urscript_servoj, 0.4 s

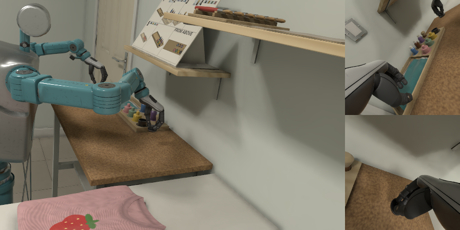R joints 110 47 -89 104 57 -94 89, 608 -275 78, 0 0 -100, 82 -57 0, 8, tips 16 35 124, 21 57 126, 4 58 126. L joints 86 78 -57 122 84 -59 15, 527 288 122, 15 -9 -98, -85 49 -18, 23, tips 15 -28 124, 21 -65 125, 4 -66 125. Torso joints 171. Base. Camera 13 -1403 563, 49 81 -32, 87 -47 15
servoj([1.9171, 0.8275, -1.5608, 1.8149, 0.9966, -1.6361, 1.5587]) # right
rq_move(234) # right
set_thumb([0.016, 0.035, 0.124]) # right
set_index([0.021, 0.057, 0.126]) # right
set_middle([0.004, 0.058, 0.126]) # right
servoj([1.5073, 1.3665, -0.9951, 2.1213, 1.4575, -1.0215, 0.2536]) # left
rq_move(193) # left
set_thumb([0.015, -0.028, 0.124]) # left
set_index([0.021, -0.065, 0.125]) # left
set_middle([0.004, -0.066, 0.125]) # left
set_torso([0.171])
set_base([0.000, 0.000, 0.0000])

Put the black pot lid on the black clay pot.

servoj([1.9120, 0.5863, -1.5423, 1.6954, 1.0015, -1.7144, 1.6528]) # right
rq_move(255) # right
set_thumb([0.017, 0.044, 0.121]) # right
set_index([0.021, 0.052, 0.124]) # right
set_middle([0.005, 0.054, 0.124]) # right
servoj([1.5053, 1.3670, -0.9961, 2.1206, 1.4577, -1.0189, 0.2523]) # left
rq_move(194) # left
set_thumb([0.015, -0.027, 0.125]) # left
set_index([0.021, -0.066, 0.125]) # left
